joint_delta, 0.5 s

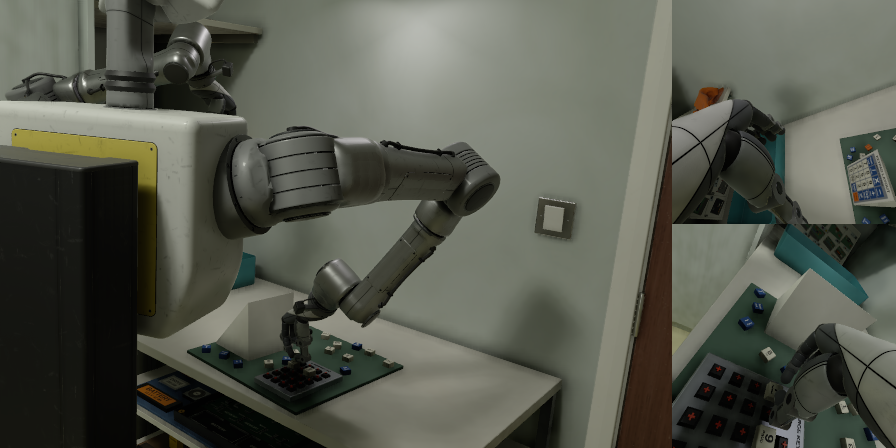R joints 82 45 -128 105 -13 -18 108, 541 -71 44, -1 0 -100, 57 82 0, 2, tips 18 37 122, 19 65 123, 7 47 75, -11 43 68. L joints 81 60 -46 128 72 -102 78, 593 159 492, 0 0 -100, -100 0 0, 104, tips 9 10 133, 25 -112 135, 6 -113 135, -11 -113 131. Torso joints 825. Base. Camera -667 -537 621, 93 30 -20, 32 -94 7

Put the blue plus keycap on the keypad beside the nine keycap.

R524423500525681280611510t499493500i499507500m500500505r500500504 L492499500506493500503500 T507 B500500500
